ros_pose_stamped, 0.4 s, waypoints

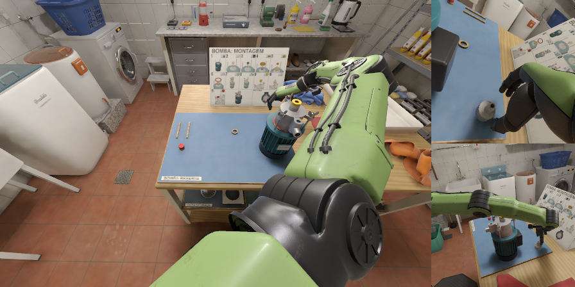R 384 -661 88, 0 0 -100, 88 47 0, 53, tips 15 13 124, 24 81 125, 6 81 125, -10 40 66. Base. Head -38 52. Camera 109 -47 563, 48 -38 -79, -62 -79 0
pose: {position: {x: 0.3844, y: -0.6607, z: 0.0882}, orientation: {x: 0.516, y: 0.857, z: 0.000, w: 0.000}}
gripper: {position: 0.0531}
thumb: {thumb_x: 0.0151, thumb_y: 0.0128, thumb_z: 0.1244}
index: {index_x: 0.0237, index_y: 0.0806, index_z: 0.1253}
middle: {middle_x: 0.0063, middle_y: 0.0813, middle_z: 0.1252}
ring: {ring_x: -0.0100, ring_y: 0.0403, ring_z: 0.0665}
base: {forward: 0.0000, left: 0.0000, turn_left: 0.000}
head: {pan: -0.666, tilt: 0.906}

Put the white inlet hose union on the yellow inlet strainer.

pose: {position: {x: 0.3803, y: -0.6551, z: 0.0341}, orientation: {x: 0.590, y: 0.807, z: 0.001, w: -0.002}}
gripper: {position: 0.0533}
thumb: {thumb_x: 0.0151, thumb_y: 0.0127, thumb_z: 0.1244}
index: {index_x: 0.0237, index_y: 0.0800, index_z: 0.1253}
middle: {middle_x: 0.0063, middle_y: 0.0807, middle_z: 0.1252}
